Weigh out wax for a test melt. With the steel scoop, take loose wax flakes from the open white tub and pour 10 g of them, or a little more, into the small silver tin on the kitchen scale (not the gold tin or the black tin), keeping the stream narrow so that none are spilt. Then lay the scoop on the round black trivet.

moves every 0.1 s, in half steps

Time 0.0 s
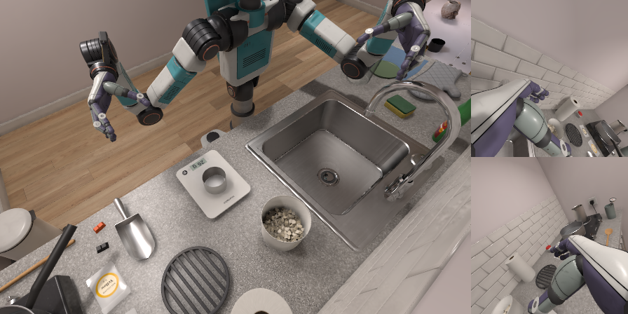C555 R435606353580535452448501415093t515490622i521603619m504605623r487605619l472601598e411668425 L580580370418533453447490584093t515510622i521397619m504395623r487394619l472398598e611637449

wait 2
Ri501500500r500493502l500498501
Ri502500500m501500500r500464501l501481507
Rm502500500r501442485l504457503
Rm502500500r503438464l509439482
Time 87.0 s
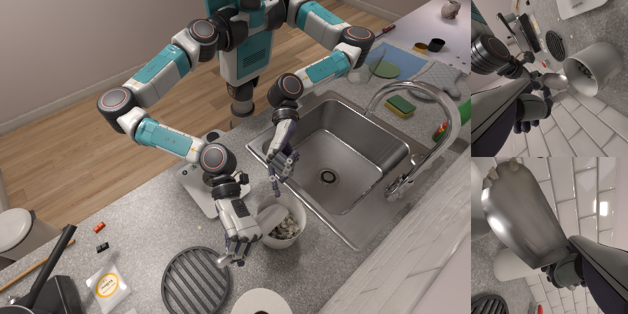C555 R500642279479571433568461437000t516556616i523548619m505538616r492529563l483531556e423616369 L536628321557530424582481554000t533422594i529390616m505471574r492474569l481472564e589609424

R501498502
hold
hold
R501498502
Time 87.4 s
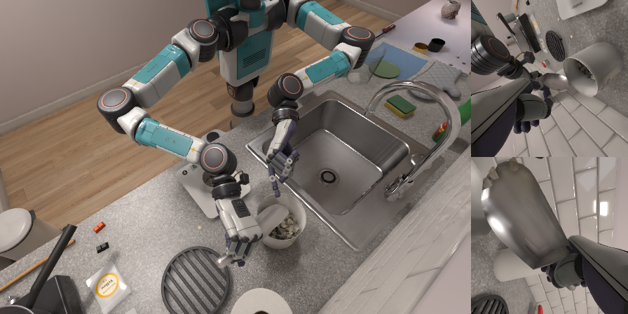C555 R500642279479571433568461437000t516556616i523548619m505538616r492529563l483531556e423616369 L536628321557530424582481554000t533422594i529390616m505471574r492474569l481472564e589609424

hold
hold
hold
L503496497
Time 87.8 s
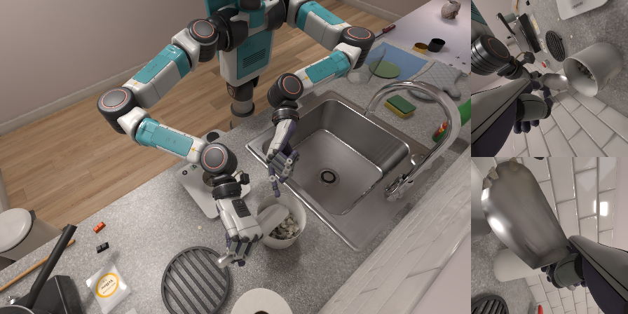C555 R500642279479571433568461437000t516556616i523548619m505538616r492529563l483531556e423616369 L536628321557530424582481554000t533422594i529390616m505471574r492474569l481472564e589609424

L506496492
hold
L503506497
L519540495
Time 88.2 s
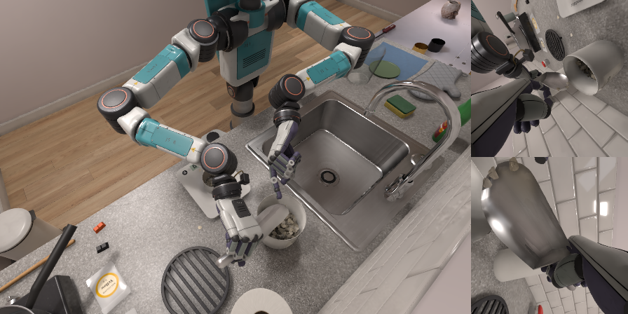C555 R500642279479571433568461437000t516556616i523548619m505538616r492529563l483531556e423616369 L537628319557530424582481554000t533422594i529390616m505471574r492474569l481472564e588609424

L536572490
L534564490e512532508
L517538496
L506514500
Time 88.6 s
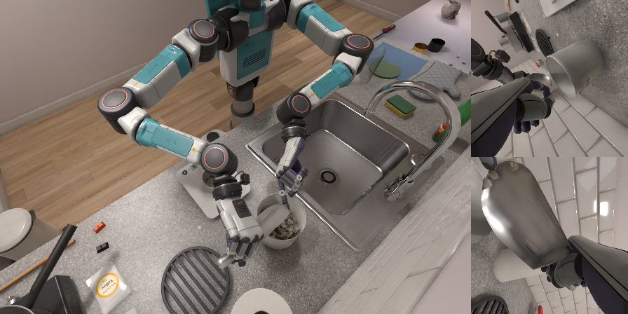C555 R500642279479571433568461437000t516556616i523548619m505538616r492529563l483531556e423617369 L543641317557530424582481554000t533422594i529390616m505471574r492474569l481472564e591616426

L504502502
L515480506
L523464509
L518472509
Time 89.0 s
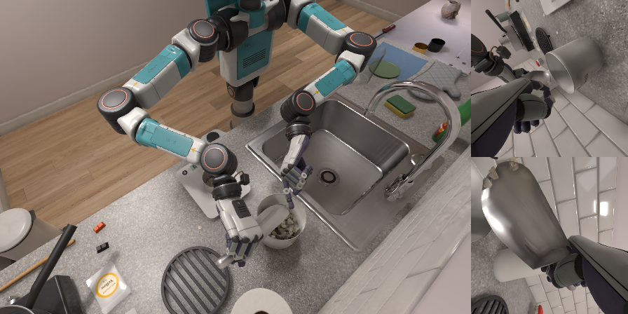C555 R500642278479571433568461437000t516556616i523548619m505538616r492529563l483531556e423617369 L546639318557530424582481554000t533422594i529390616m505471574r492474569l481472564e594614427

L500496503
L467530489
L440556478
L445548481
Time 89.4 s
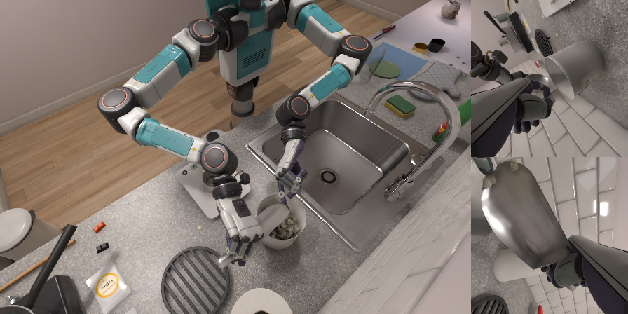C555 R500642279479571433568461437000t516556616i523548619m505538616r492529563l483531556e423616369 L541644316557530424582481554000t533422594i529390616m505471574r492474569l481472564e588618425

L468528490
L487510497
L497502503500500500500
L503498510
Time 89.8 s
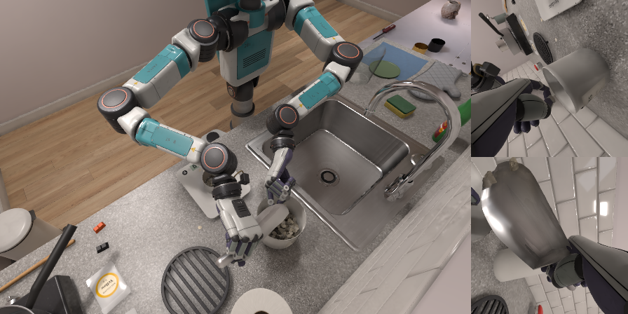C555 R500642279479571433568461437000t516556616i523548619m505538616r492529563l483531556e423616369 L536647315557530424582481554000t533422594i529390616m505471574r492474569l481472564e584621423

R501498502 L510496518
L514488523
L512478524
L504466520
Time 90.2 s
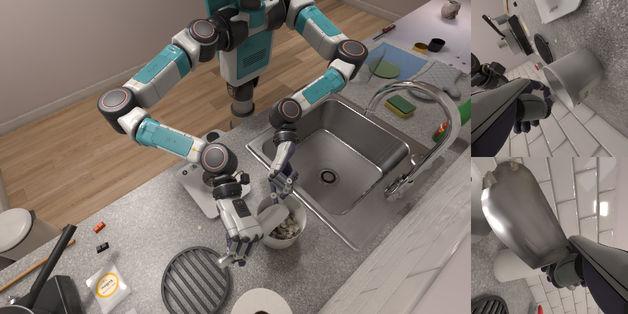C555 R500642279479571433568461437000t516556616i523548619m505538616r492529563l483531556e423617369 L538645319557530424582481554000t533422594i529390616m505471574r492474569l481472564e589620425

L499456517
L496452514e508460501
L497452513e506462500
L499458511
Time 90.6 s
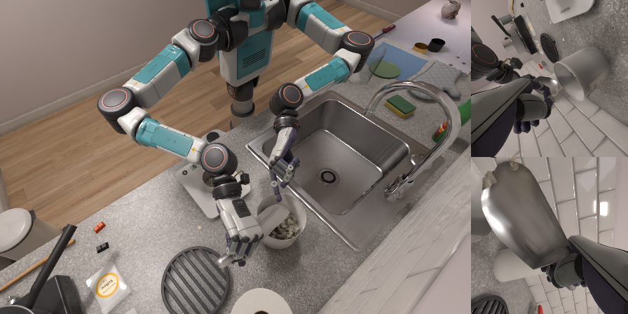C555 R500642279479571433568461437000t516556616i523548619m505538616r492529563l483531556e423616369 L538635322557530424582481554000t533422594i529390616m505471574r492474569l481472564e591613426

L498470510
L500486506
hold
hold
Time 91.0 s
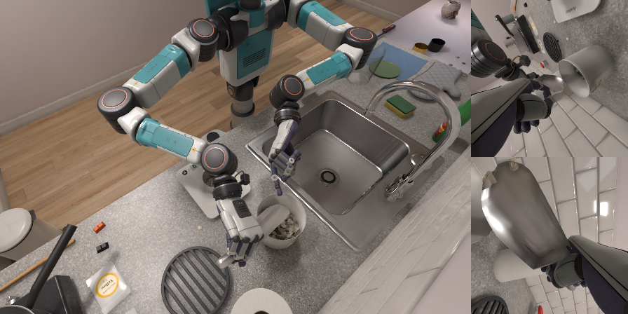C555 R500642278479571433568461437000t516556616i523548619m505538616r492529563l483531556e423616369 L538631323557530424582481554000t533422594i529390616m505471574r492474569l481472564e591611426

hold
L497496503
R500498500
R502500499 L506498498
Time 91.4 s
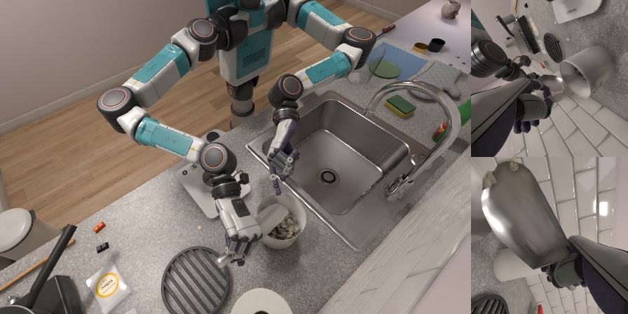C555 R500642279479571433568461437000t516556616i523548619m505538616r492529563l483531556e423616369 L537631323557530424582481554000t533422594i529390616m505471574r492474569l481472564e591611426

R503498500 L506498498
hold
hold
R494498502
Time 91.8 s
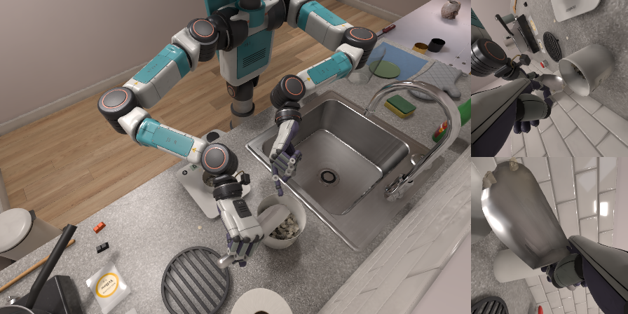C555 R501642278479571433568461438000t516556616i523548619m505538616r492529563l483531556e423616369 L538631323557530424582481554000t533422594i529390616m505471574r492474569l481472564e591611426

hold
L498496504
R501498502 L504494507
L507490512
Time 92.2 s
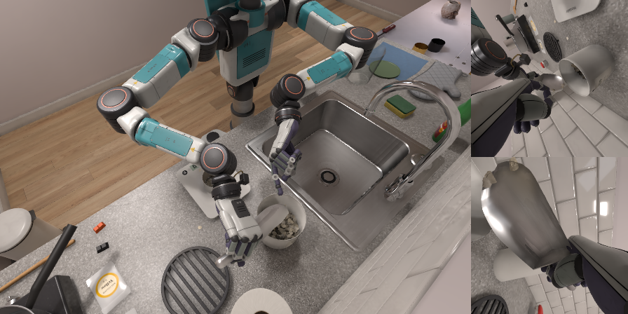C555 R500642279479571433568461437000t516556616i523548619m505538616r492529563l483531556e423616369 L538631323557530424582481554000t533422594i529390616m505471574r492474569l481472564e592610426

L510486521500498503500
L513482525499498508500
L511486519499496517500
L506490510498494525500
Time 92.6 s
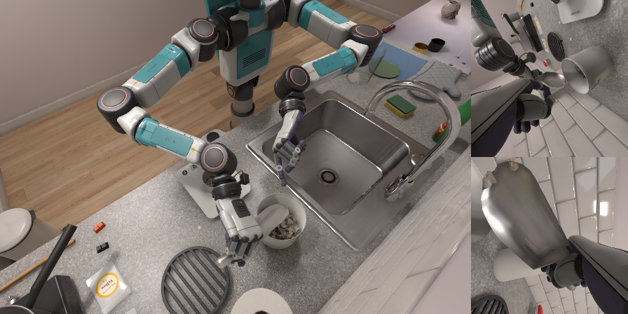C555 R500642279479571433568461437000t516556616i523548619m505538616r492529563l483531556e423616369 L541628328556534425582487556000t533422594i529390616m505471574r492474569l481472564e596611429

L500494503497492531500
L496498498497492534500
L496498495495492535500
L497498497495492535500
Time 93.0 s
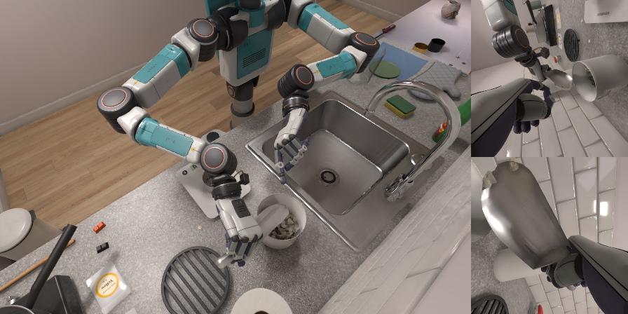C555 R500642279479571433568461437000t516556616i523548619m505538616r492529563l483531556e423616369 L540627328551546427579509561000t533422594i529390616m505471574r492474569l481472564e597618430

L497498497497492534500
L497498497497492531500
L496500498496492532500
L496498498497492534500
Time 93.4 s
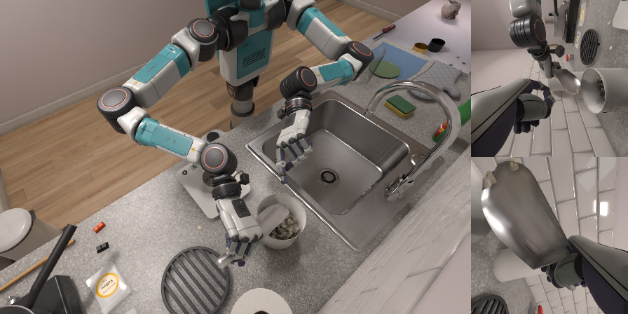C555 R500642279479571433568461437000t516556616i523548619m505538616r492529563l483531556e423616369 L539628327542556429570530565000t533422594i529390616m505471574r492474569l481472564e595626430

L497498497498492535500
L497498497498490535500e491528502
L499500498500488534500
L500500497500490528500
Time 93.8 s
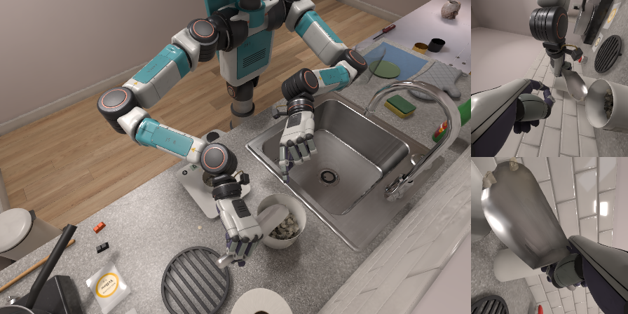C555 R500642279479571433568461437000t516556616i523548619m505538616r492529563l483531556e423616369 L539628326531566431554548569000t533422594i529390616m505471574r492474569l481472564e593633431

L500500500499494517500
L498500501500498506500
hold
hold
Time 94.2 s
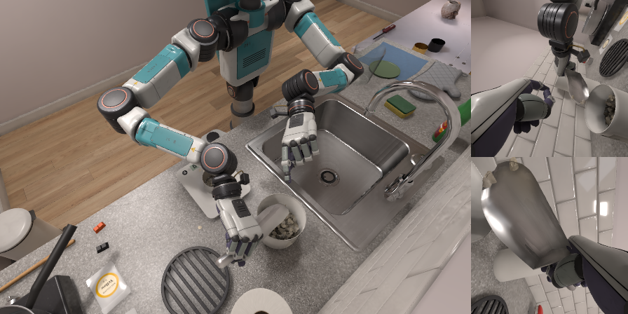C555 R500642279479571433568461437000t516556616i523548619m505538616r492529563l483531556e423616369 L538628326527568432548552571000t533422594i529390616m505471574r492474569l481472564e592635431

L501498502
hold
L498498504
hold
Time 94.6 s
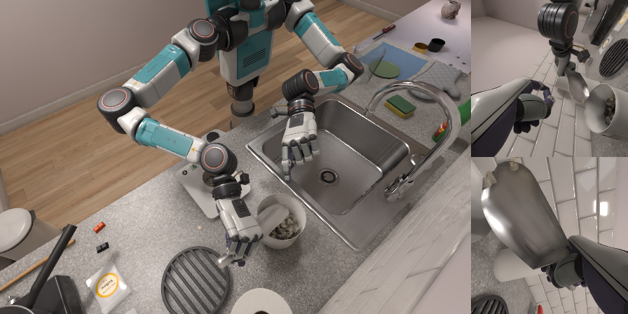C555 R500642279479571433568461437000t516556616i523548619m505538616r492529563l483531556e423616369 L538628326527568432548552571000t533422594i529390616m505471574r492474569l481472564e592635431

hold
hold
hold
R500498503
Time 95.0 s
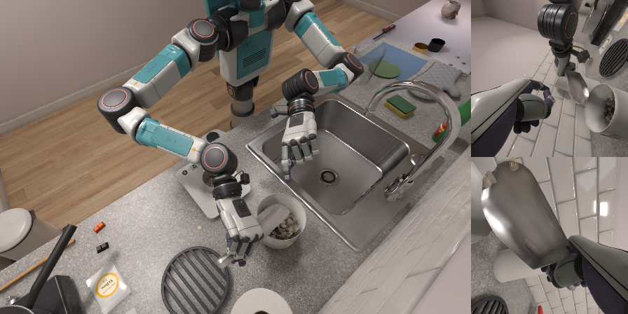C555 R500642279479571433568461438000t516556616i523548619m505538616r492529563l483531556e423616369 L538628327527568432548552571000t533422594i529390616m505471574r492474569l481472564e592635431

R498500501 Lt499502503
Lt498516516i496501501m500499502r500499500
Lt493545528i491504502m501497506r500499502l501499501
L500498503t489564526i492506502m501495509r499497506l501498504
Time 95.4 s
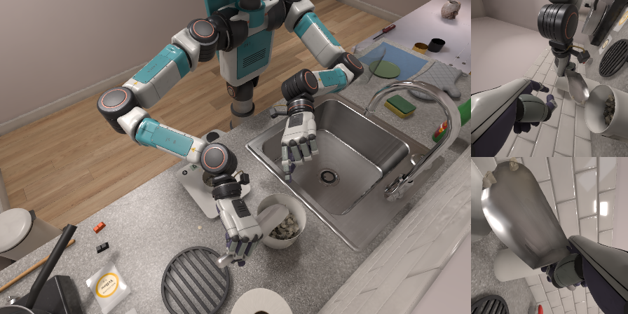C555 R500642279479571433568461437000t516556616i523548619m505538616r492529563l483531556e423616369 L538628326527568432548552571000t531437609i525391617m506470576r492474569l481472564e592635431

R500498500 Lt487566514i493505502m501497507
Lt488549502i495503501m500495507r500498504l500497505
R501496502 Lt492529497i496501500r500499502
Rt511526478i494481490 Lr500499502
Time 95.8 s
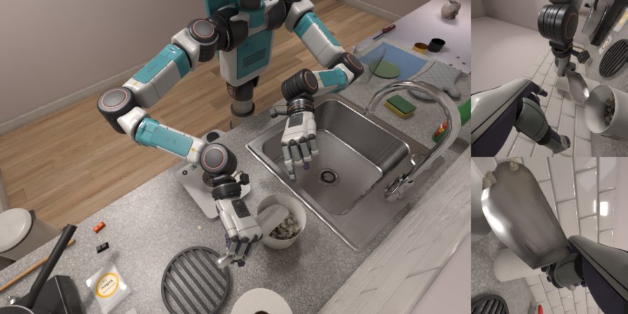C555 R500642279479571433568461437000t516556616i523548619m505538616r492529563l483531556e423616369 L538628326527568432548552571059t517505623i517396619m506465585r492471575l481469569e592635431

R501498502i495482490m498495495 Ll501499501
Ri495481490 L500500500501498507500t499497500i499503501m500500501r500498502e503496500
Rm499495496 L500500500501492523500t500493500i500506502e503494500
Rt512526478i495481490 L502498499500488531500t500490500i500509503
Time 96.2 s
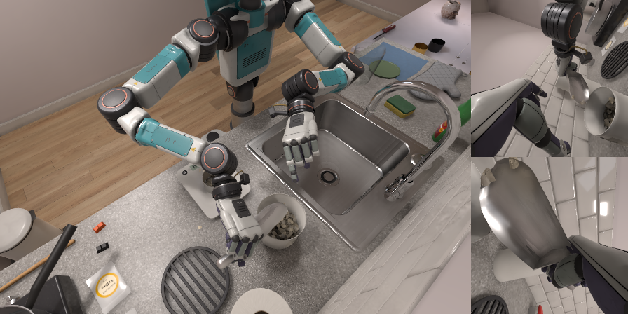C555 R500642279479571433568461437000t515556616i522548619m504538615r492529563l483531556e423616369 L538628326523570433542555572060t515506622i515399619m506464587r492469577l481468570e592635431

Rt513526478 L499500498501488533500t500490500i500510503e497506500
Rm499495497 L497502497501490536500t500490495i499510498e500502500
Rt513526479 L500500497501490536500t500488488i499511491e503498500
R500496503i494481489 L500500500500488534500t500490488i500511486e500502500
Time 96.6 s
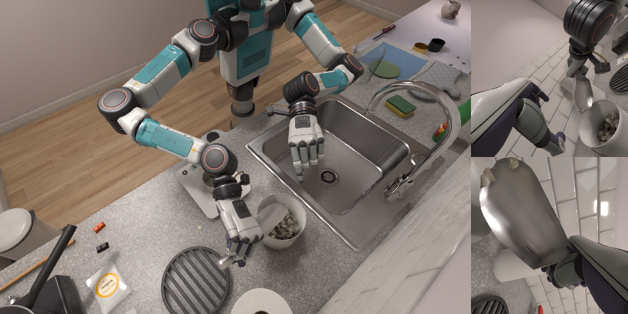C555 R500642278479571433568461437000t515556616i523548619m505538615r492529563l483531556e423616369 L538629325511575435523562575042t515494620i515410621m506464587r492469578l481468570e592636431

L497500500500488534500t501491489i502510486e500500500
R500500500502500499500 L498504494501488536500t501492493i502510491e497502500
R502502499 L502506493500488534500t502491494i502510496e500502500
R500504500505498496500 L500506494500490534500t501490497i501509499e498506501
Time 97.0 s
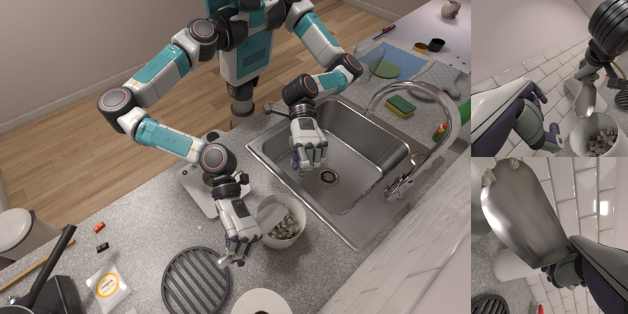C555 R500642278479571433567461437000t516556616i523548619m505538616r492529563l483531556e423617369 L536630324495576435496565576021t517481606i517425605m506464587r492469578l481468570e592636431

R499506498508498494500 L499504496500490534500t501490498i501505500e497502500
R495508497509500492500 L496504495500488534500t500496499i500505500e500494497
R496514498514498491500 L496506495500488534500e500496497
R494514500515498490500 L496506495500488534500t500501500e496502498
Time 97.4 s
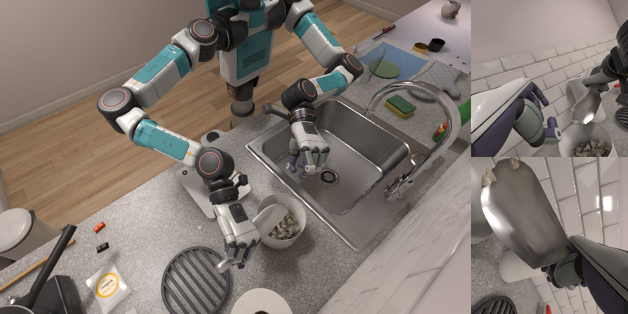C555 R500645278484577439566462435000t516556616i523548619m505538616r492529563l483531556e423616369 L536631323481573434472560575010t517473604i517432605m506464587r492469578l481468570e592636431

R494516500517498486500 L496506495500488534500t500499500e499498498
R497518500518496485500 L496506495500490534500e500494497
R497520500518498485500 L496508493501492533500i501504498m500500499r500500499l501500500e499496498
R498520501518498485500 L495510488501492533500i500501500m500499500r499500500e495496497
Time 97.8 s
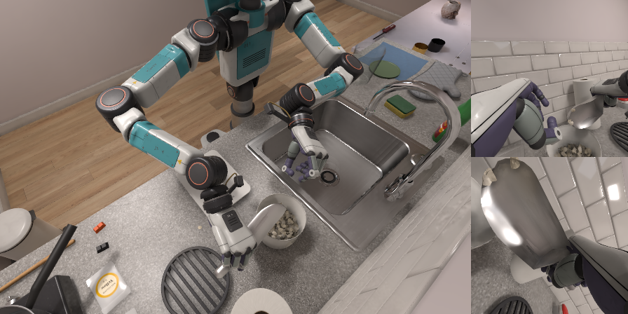C555 R500649278493585448564464432000t516556616i523548619m505538616r492529563l483531556e422616370 L535632322469567432454552572009t517472604i518433605m506464587r492469578l481468570e592635431

R498522501520496486500 L493512488500492534500t500499499i500502499m500500499e495494494
R500520503520496486500 L493514485498492535500t500499500i499499500m500500501e495492494
R502518506518498485500 L492516484498492535500i500499500e494492492
R502518506517498486500 L492516484500492537500e491494492
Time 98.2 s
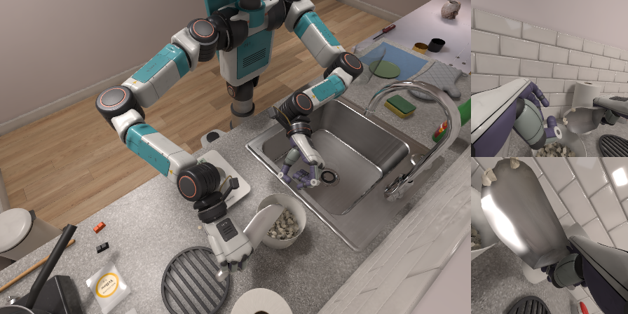C555 R500655279505593462561468428000t516556616i523548619m505538616r492529563l483531556e422616370 L532636318455555430436535568007t517471604i518434605m506464587r491469578l482468570e590634430

R502518506517498489500 L492518484501492536500e491492492
R502512506514498491500 L492516484500494534500e491492492
R502508506511498491500 L491514486500494531500e489500493
R501506504508498494500 L494510490499494524500e488504495
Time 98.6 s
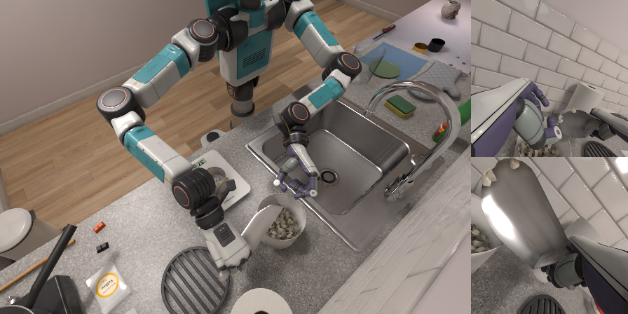C555 R501658280512595472560471426000t516556616i523548619m505538616r492529563l483531556e422617370 L530639314447544427426518565007t517471604i518434605m506464587r491469578l482468570e588633428

R500504503505500496500 L494508492499496517500e492498496
R501500502503500497500 L496504495501498510500e496498498
L500500500
R501498502
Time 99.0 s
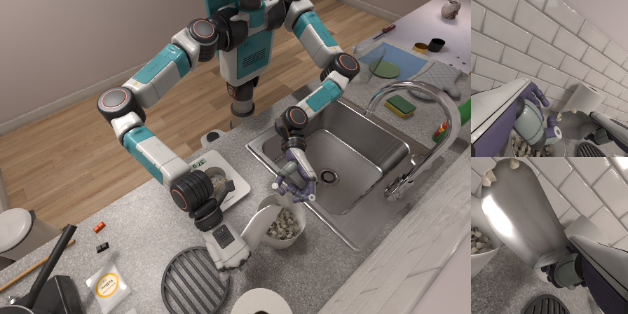C555 R501659281515596475560471425000t516556616i523548619m505538616r492529563l483531556e423617370 L529640312444538426423510563007t517471604i518434605m506464587r491469578l482468570e587633427

hold
hold
hold
hold
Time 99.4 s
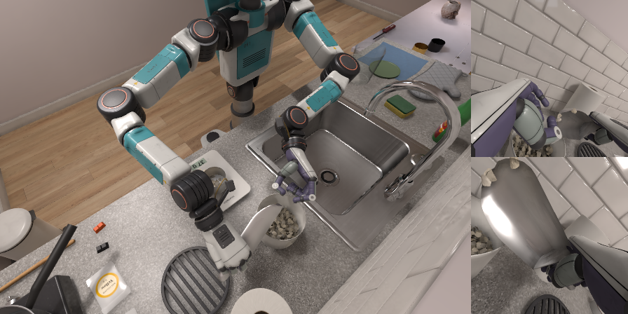C555 R501659281515596475560471425000t516556616i523548619m505538616r492529563l483531556e423617370 L529640313444538426423510563007t517471604i518434605m506464587r491469578l482468570e587633427

L497498500
hold
hold
hold
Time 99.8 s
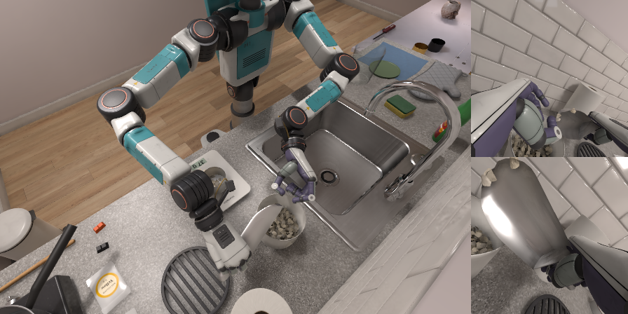C555 R501659281515596475560471425000t516556616i523548619m505538616r492529563l483531556e423617370 L529640312444538426423510563007t517471604i518434605m506464587r491469578l482468570e587633427

L499500498498500501500e500492497
L493502495e496488495
L487504490498500501500e488490492
L483506486497500503500e481496490
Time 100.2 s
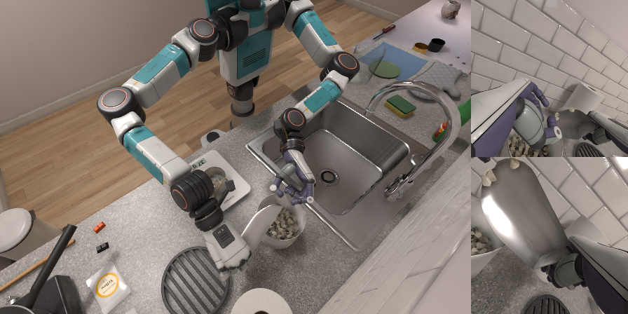C555 R501659281515596475560471425000t516556616i523548619m505538616r492529563l483531556e423617370 L528640311444537426423510563007t517471604i518434605m506464587r491469578l482468570e585631426

L483506486497500503500e480498488
L483504486497502503500
L487502487496500501500
L489500491497500503500
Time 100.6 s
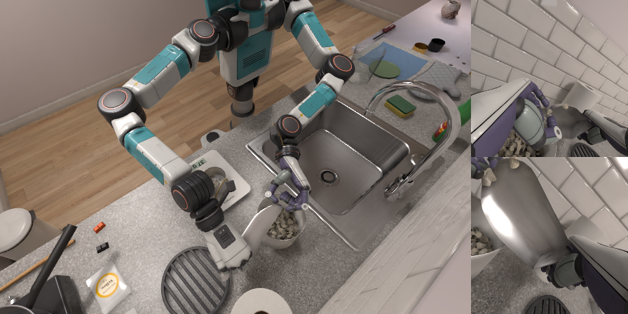C555 R502659281515596475560471425000t516556616i523548619m505538616r492529563l483531556e423617369 L524642308443534425423510563007t517471604i518434605m506464587r491469578l482468570e581632424

L491502489497500503500
L490504488
L489502491498500501500
L492500494
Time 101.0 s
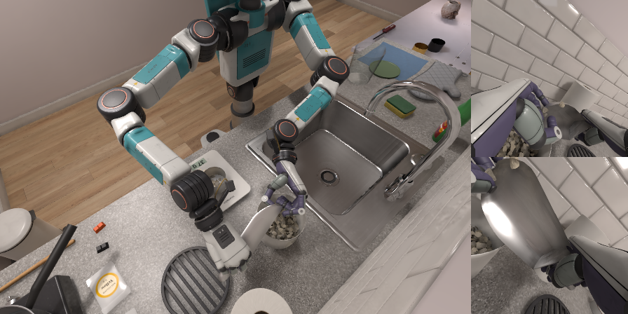C555 R501659281515596475560471425000t516556616i523548619m505538616r492529563l483531556e423617370 L522643305443532425423510563007t517471604i518434605m506464587r491469578l482468570e577633423

hold
Lm500499500
hold
L501498502
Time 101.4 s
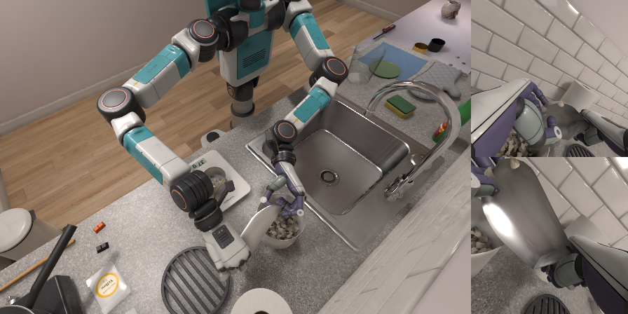C555 R501659281515596475560471425000t516556616i523548619m505538616r492529563l483531556e423617370 L521643304442531425423510563007t517471604i518434605m506464586r491469578l482468570e576633423

hold
hold
hold
Lm500500501
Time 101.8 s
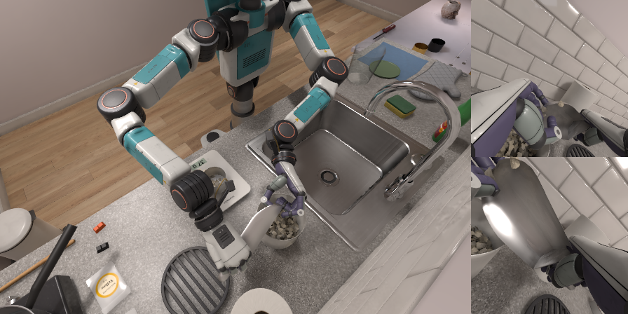C555 R501659281515596475560471425000t516556616i523548619m505538616r492529563l483531556e423617369 L522643304442531425423510563007t517471604i518434605m506463586r491469578l482468570e576633423

Lt500498500i500502500
Lt500495500i500504499
Li500504499
Li500504499
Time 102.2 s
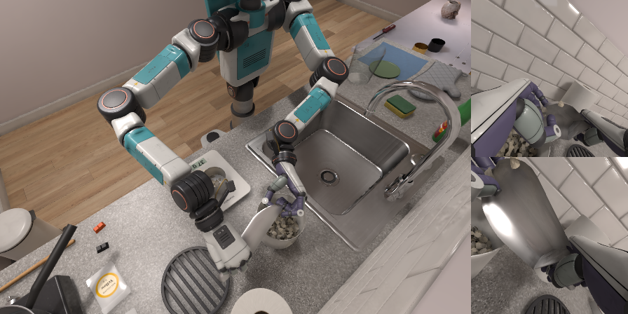C555 R501659280515596475560471425000t516556616i523548619m505538616r492529563l483531556e423617370 L522643304442532425423510563002t517467604i518437604m506464586r491469578l482468570e576633423

R500496503 L498498504t500498500i500504500
Li500504500
Lt500498500i500504499
R503498500 Lt500497500i500499500
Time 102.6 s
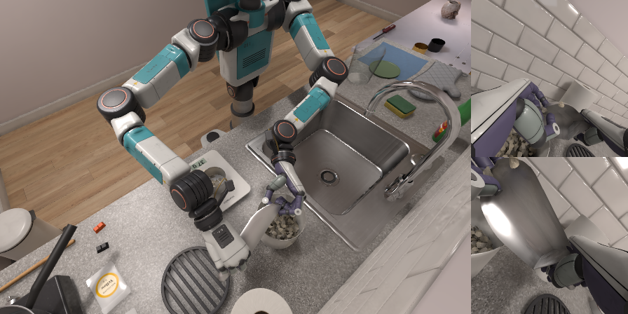C555 R501659281515596475560471425000t516556616i523548619m505538616r492529563l483531556e422617370 L521643305442532425423510563000t517465604i519441604m506464586r491469578l482468570e576633423

Lt500497500i500499500
L500498500t500496500
hold
R497498503 L496498501t500497500
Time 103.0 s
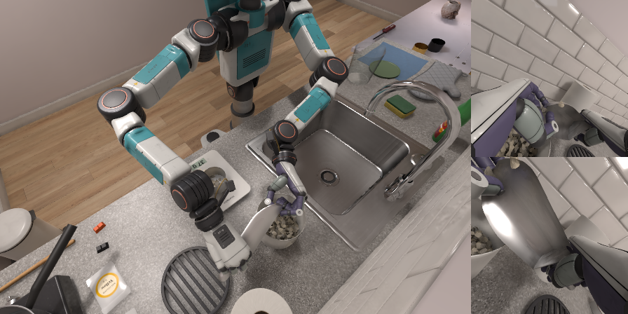C555 R501659281515596475560471425000t516556616i523548619m505538616r492529563l483531556e423617369 L522643304443532424423510563000t517462604i519440604m506464586r491469578l482468570e576633423

hold
Lt500498500
R501498502
Lt500498500
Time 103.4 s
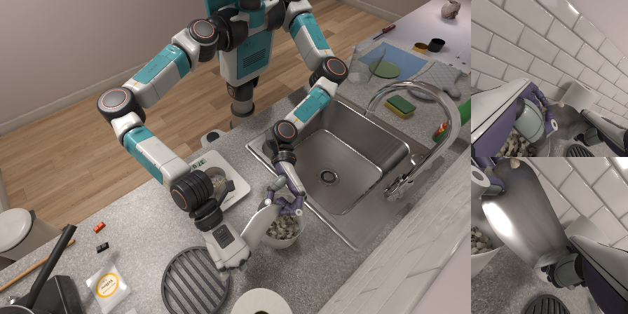C555 R501659281515596475560471425000t516556616i523548619m505538616r492529563l483531556e423617370 L522643304442532425423510563000t517459604i519440604m506464586r491469578l482468570e576633423

hold
hold
Lt500502498i500502499m499500500r500500499
Ri493481489 Lm500501497r501501497l501500498
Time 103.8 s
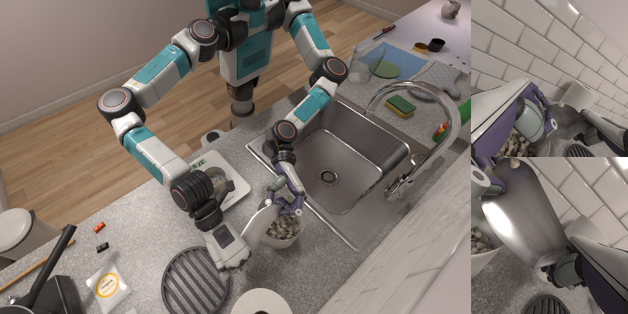C555 R501659281515596475560471425000t516556616i523548619m505538616r492529563l483531556e423617370 L522643304442532425423510563000t517459604i519440604m506464586r491469578l482468570e576633423

Lm500502496r501501496l501500497
Li500502499m500502496r500501496l501500497
Lt500499500m500501497r500501496l501500497
hold
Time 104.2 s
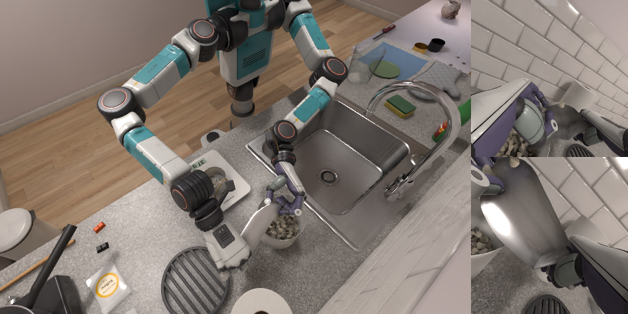C555 R501659281515596475560471425000t516556616i524548619m505538616r492529563l483531556e423617370 L522643304442531425423510563000t517460603i519442603m506466582r492470575l482468567e576633423

Li500501500m500500498r500500497
Lr500500498
hold
hold
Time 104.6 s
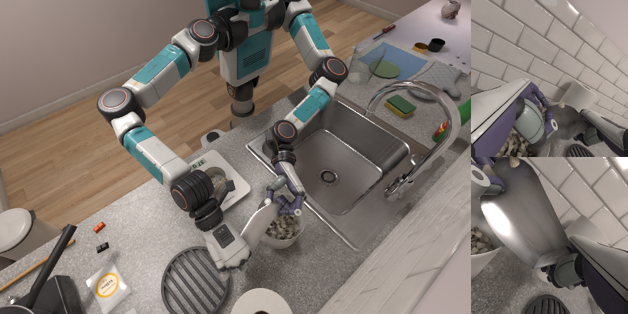C555 R501659281515596475560471425000t516556616i524548619m505538616r492529563l483531556e422617370 L521643304442531425423510563000t517460603i519442603m506466580r492470572l482468565e576633423

hold
hold
hold
hold
